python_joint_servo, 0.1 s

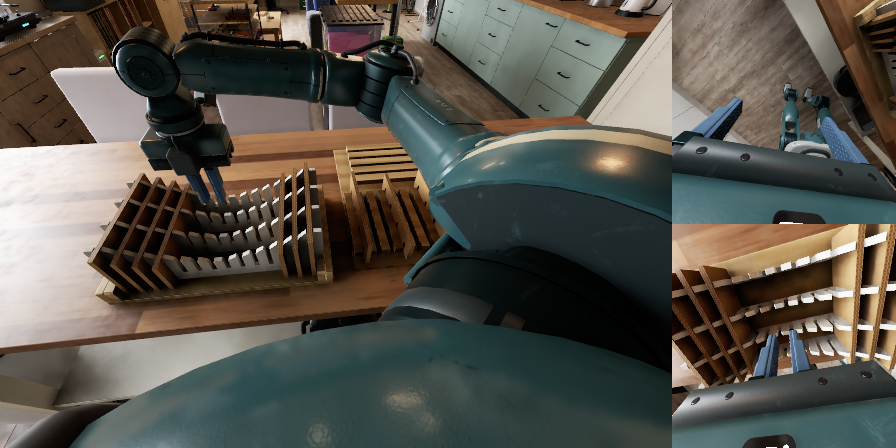R joints 87 36 -79 95 88 -99 98, 484 -153 143, 1 0 -100, -63 -78 -1, 17. L joints 126 62 -91 122 122 -106 65, 318 243 294, 0 0 -100, 0 -100 0, 110. Torso joints 451. Base. Head -46 49. Camera 84 -56 461, 46 -47 -75, -72 -70 0
right.servo_j([1.526, 0.630, -1.384, 1.665, 1.542, -1.729, 1.711])
right.gripper.move(0.017)
left.servo_j([2.199, 1.086, -1.581, 2.133, 2.129, -1.858, 1.129])
left.gripper.move(0.110)
torso.move(0.451)
base.move(0.000, 0.000, 0.000)
head.move(-0.798, 0.851)

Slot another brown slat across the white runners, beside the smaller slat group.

right.servo_j([1.505, 0.808, -1.356, 1.851, 1.572, -1.744, 1.721])
